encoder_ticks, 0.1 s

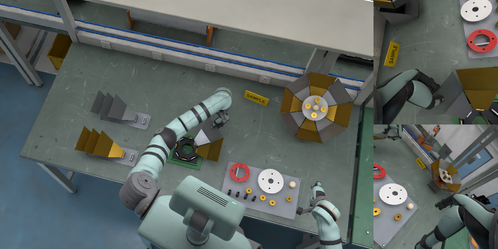R joints 7 54 -4 131 75 -94 52, 393 -294 202, 0 0 -100, 97 25 0, 81, tips 13 -10 103, 17 85 106, 3 88 105. L joints 53 23 -31 60 88 -123 37, 509 190 110, -57 31 -76, -63 44 64, 0, tips 13 -32 104, 20 -44 105, 6 -43 104. Torso joints 336. Base. Camera -157 -80 1718, 35 22 -91, 50 -87 -1
2130,2667,1999,3533,2904,975,2637,81,13,-10,103,17,85,106,3,88,105,2649,2309,1699,2727,3054,651,2469,0,13,-32,104,20,-44,105,6,-43,104,336,0,0,2048

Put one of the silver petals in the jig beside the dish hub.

2129,2667,1999,3533,2904,975,2637,81,12,-10,103,17,88,105,3,88,105,2648,2308,1699,2725,3051,655,2467,0,13,-40,101,19,-41,104,5,-39,103,336,0,0,2048
